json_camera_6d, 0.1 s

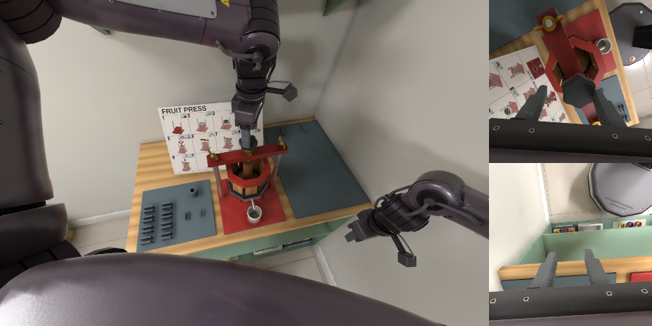R 349 228 573, 0 58 82, -97 18 -13, 40. L 16 -83 524, 0 58 81, -29 78 -55, 67. Base. Head 11 54. Camera 729, 0 -58 -81
{"right": {"position": [0.349, 0.228, 0.573], "rotation": [0.223, 0.796, -0.563, -0.975, 0.182, -0.128], "gripper": 0.040}, "left": {"position": [0.016, -0.083, 0.524], "rotation": [0.956, 0.237, -0.174, -0.294, 0.779, -0.554], "gripper": 0.067}, "base": [0.000, 0.000, 0.000], "head": [0.196, 0.950]}

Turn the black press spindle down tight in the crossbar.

{"right": {"position": [0.349, 0.227, 0.573], "rotation": [0.223, 0.796, -0.563, -0.975, 0.182, -0.128], "gripper": 0.040}, "left": {"position": [0.012, -0.080, 0.526], "rotation": [0.955, 0.241, -0.171, -0.296, 0.778, -0.554], "gripper": 0.068}, "base": [0.000, 0.000, 0.000], "head": [0.196, 0.950]}
